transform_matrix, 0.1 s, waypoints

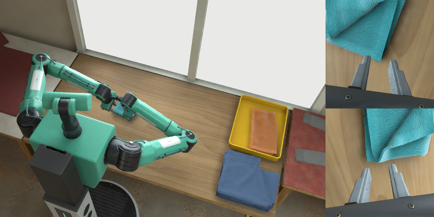R 482 -86 77, 27 7 -96, 96 -3 27, 29. L 488 36 74, 27 -9 -96, -96 4 -27, 30. Base. Camera -609 -608 1780, 56 17 -81, 33 -94 3
right matrix: 0.010 0.963 0.270 0.482 0.997 -0.030 0.068 -0.086 0.073 0.269 -0.960 0.077; gripper: 0.029
left matrix: -0.060 -0.961 0.270 0.488 -0.995 0.036 -0.091 0.036 0.078 -0.274 -0.959 0.074; gripper: 0.030
base: 0.000 0.000 0.000

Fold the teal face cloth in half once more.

right matrix: 0.013 0.972 0.235 0.482 0.997 -0.029 0.066 -0.089 0.071 0.233 -0.970 0.083
left matrix: -0.057 -0.971 0.232 0.487 -0.996 0.038 -0.085 0.037 0.074 -0.235 -0.969 0.080
base: 0.000 0.001 0.000
